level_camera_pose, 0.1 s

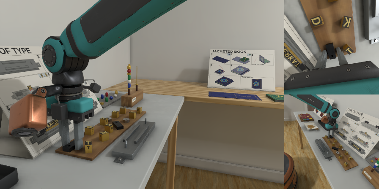R -178 241 486, 0 100 0, 92 0 -38, 32. Camera 262, 0 22 98, 100 -1 0
R456560372500600500592500462032

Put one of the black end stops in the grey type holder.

R456560372500600500592500462000
